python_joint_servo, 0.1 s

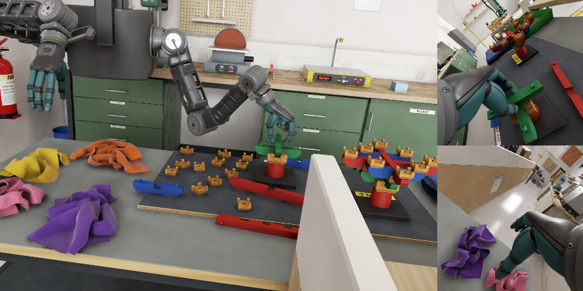R joints 102 17 -92 81 -113 77 -113, 636 5 304, 0 0 -100, 100 0 0, 96, tips 15 -12 123, 21 106 124, 4 106 125, -13 107 122. L joints 12 20 37 112 -17 -104 33, 387 635 152, -1 3 -100, -17 -99 -2, 24, tips 14 -25 125, 24 -64 125, 6 -64 125, -10 -43 56. Torso joints 337. Base. Camera 1573 373 549, -94 5 -34, 2 100 7
right.servo_j([1.775, 0.296, -1.605, 1.418, -1.970, 1.353, -1.968])
right.gripper.move(0.096)
right.move_thumb(0.015, -0.012, 0.123)
right.move_index(0.021, 0.106, 0.124)
right.move_middle(0.004, 0.106, 0.125)
right.move_ring(-0.013, 0.107, 0.122)
left.servo_j([0.211, 0.351, 0.638, 1.960, -0.302, -1.817, 0.576])
left.gripper.move(0.024)
left.move_thumb(0.014, -0.025, 0.125)
left.move_index(0.024, -0.064, 0.125)
left.move_middle(0.006, -0.064, 0.125)
left.move_ring(-0.010, -0.043, 0.056)
torso.move(0.337)
base.move(0.000, 0.000, 0.000)

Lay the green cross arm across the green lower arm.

right.servo_j([1.775, 0.297, -1.605, 1.420, -1.970, 1.353, -1.967])
left.servo_j([0.204, 0.365, 0.658, 1.985, -0.237, -1.812, 0.500])
left.gripper.move(0.066)
left.move_thumb(0.015, -0.005, 0.124)
left.move_index(0.024, -0.087, 0.125)
left.move_middle(0.006, -0.087, 0.125)
left.move_ring(-0.010, -0.040, 0.063)
